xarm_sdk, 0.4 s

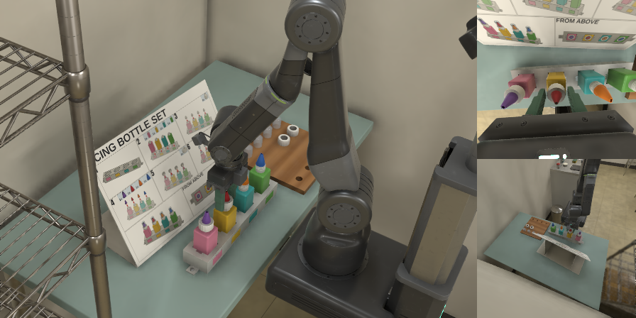R 340 29 128, 0 0 -100, 1 -100 0, 44. Base. Camera -210 1024 1242, 35 -67 -65, -86 -51 6
arm.set_servo_cartesian([339.6, 28.5, 128.0, 180.0, 0.0, 0.4])
arm.set_gripper_position(336)
base.move(0.0, 0.0, 0.0)

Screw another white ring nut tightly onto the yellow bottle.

arm.set_servo_cartesian([339.7, 29.1, 128.1, 179.9, 0.1, 1.6])
arm.set_gripper_position(0)
base.move(-0.1, 0.1, 0.0)
